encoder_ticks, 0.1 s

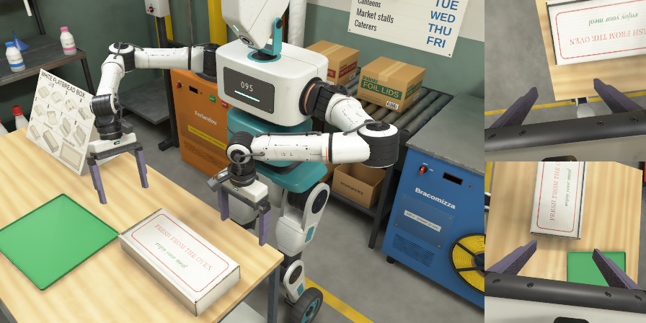R joints 98 44 -99 94 -79 65 -40, 539 -141 982, 17 34 -93, 99 -6 16, 128. L joints 110 51 -109 114 100 -83 -120, 411 222 981, 0 1 -100, 0 -100 -1, 128. Torso joints 386. Base. Camera 988 764 1784, -59 -55 -59, -68 74 -2
3165,2548,918,3117,1154,2782,1587,128,3301,2629,809,3350,3189,1108,688,128,386,0,0,2048

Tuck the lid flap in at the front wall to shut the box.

done
